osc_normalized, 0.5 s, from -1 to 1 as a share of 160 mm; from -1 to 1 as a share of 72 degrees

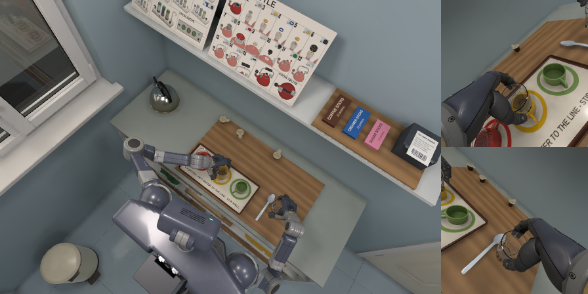R 471 -219 961, 2 19 -98, 94 33 8, 61, tips 15 8 124, 24 84 125, 6 84 125, -10 41 57, -22 41 51. L 462 140 914, 2 -19 -98, -94 33 -8, 71, tips 16 -4 125, 24 -90 126, 7 -89 125, -10 -43 56, -22 -41 51. Base. Camera -9 -112 2347, 36 22 -91, 61 -79 5

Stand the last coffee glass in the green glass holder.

[-0.015, 0.773, 0.019, 0.000, 0.000, 0.000, 0.04, 0.000, 0.000, 0.000, 0.000, 0.000, 0.000, 0.000, 0.006, 0.004, 0.000, 0.000, 0.000, -0.004, 0.010, -0.009, -0.006, 0.137, 0.331, -0.053, 0.013, 0.001, -0.91, -0.006, 0.037, 0.000, 0.000, -0.038, 0.000, 0.000, -0.033, 0.000, 0.000, 0.008, 0.027, -0.006, 0.002, 0.032, 0.000, 0.000, 0.000]
